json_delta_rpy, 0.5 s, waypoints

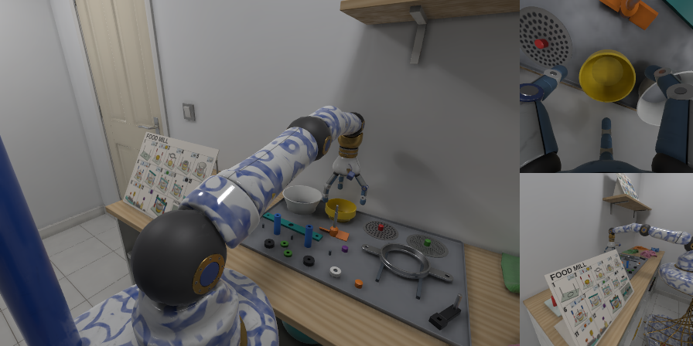R 724 -11 96, 4 0 -100, 8 100 0, 121, tips 0 -69 147, 59 34 147, -59 34 147. Base. Camera -90 -225 504, 76 53 -38, 58 -82 0

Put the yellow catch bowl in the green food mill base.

{"arm": {"position": {"x": 0.3, "y": 0.2, "z": -26.5}, "thumb": {"thumb_x": 0.0, "thumb_y": 0.5, "thumb_z": -0.1}, "index": {"index_x": 0.4, "index_y": 0.1, "index_z": -0.1}, "middle": {"middle_x": 0.5, "middle_y": 0.3, "middle_z": -0.2}}}
